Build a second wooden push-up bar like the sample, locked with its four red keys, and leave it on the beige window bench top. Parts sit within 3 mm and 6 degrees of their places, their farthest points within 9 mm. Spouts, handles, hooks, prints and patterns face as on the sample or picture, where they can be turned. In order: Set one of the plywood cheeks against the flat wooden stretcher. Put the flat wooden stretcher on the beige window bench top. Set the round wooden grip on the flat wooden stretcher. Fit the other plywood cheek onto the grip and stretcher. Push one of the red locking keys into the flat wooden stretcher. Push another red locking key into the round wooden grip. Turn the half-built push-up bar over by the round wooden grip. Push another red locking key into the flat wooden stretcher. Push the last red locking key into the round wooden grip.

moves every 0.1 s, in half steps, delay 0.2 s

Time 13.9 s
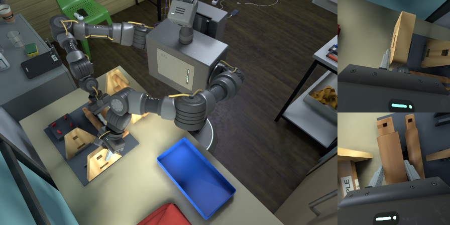C556 R426757410536587465429501430055e374677486 L439732346464587466431500573018e524662355

R534476419499502502500e532478420 L599498445
R538488407e536490411 L599498445
R539500401e541500406 L598500444
R538504403498502499500e542506412 L594504447
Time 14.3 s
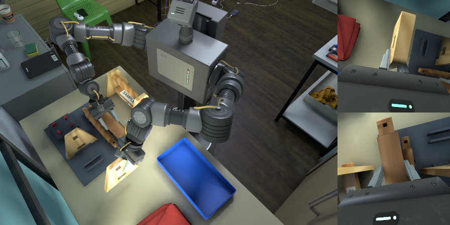C556 R431752399535587465429501430055e378673476 L456732336464587466431500573018e540662347

R540506404e549506412 L590518451
R540506404 L580534457
R537506404499502502500 L559552467
R537508404 L540560478e540534487
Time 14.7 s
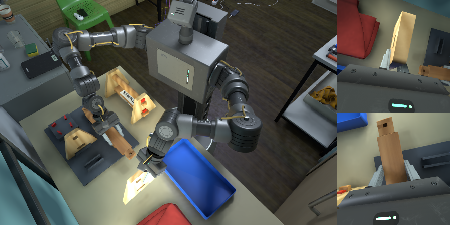C556 R440753376535587464428501431055e390674452 L478734324464587466431500573018e565667341

R538508407 L522548487
R541506413498502499500 L513530496
R542506425 L507512499
R539506441
